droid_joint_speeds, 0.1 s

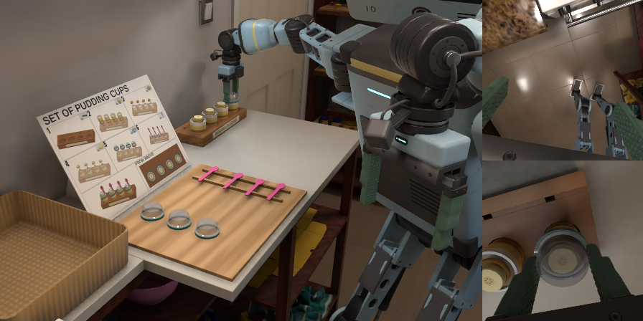R joints 91 110 -98 47 112 -76 -7, 54 -862 952, -2 0 -100, -86 -51 2, 50. L joints -15 140 40 80 129 -91 22, 507 362 1225, 0 0 -100, 0 -100 0, 110. Torso joints 463. Base. Camera 970 736 1560, -47 -77 -43, -86 51 2

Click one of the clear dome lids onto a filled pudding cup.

[0.08, -0.04, -0.19, -0.03, 0.07, 0.09, -0.03, 0.59, 0.00, 0.00, 0.00, 0.00, 0.00, 0.00, 0.00, 0.00, 0.000, 0.000, 0.000, 0.00]
